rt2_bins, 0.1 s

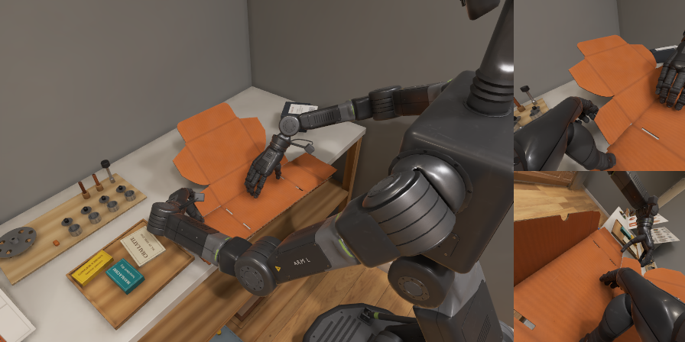R 512 -46 834, 13 3 -99, 2 100 3, 96, tips 15 -15 121, 21 106 124, 4 106 125, -13 107 122, -28 104 102. L 598 190 857, -2 -49 -87, -86 45 -23, 73, tips 15 -3 124, 21 -91 126, 4 -91 125, -13 -91 121, -27 -89 109. Base. Camera -68 613 1639, 52 -56 -64, -75 -66 -5

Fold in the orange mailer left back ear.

0 128 128 128 128 128 128 14 128 128 128 128 128 128 128 128 128 128 128 128 128 128 128 118 130 133 136 137 123 62 128 128 128 128 128 128 128 128 128 128 128 128 128 128 128 128 128 128
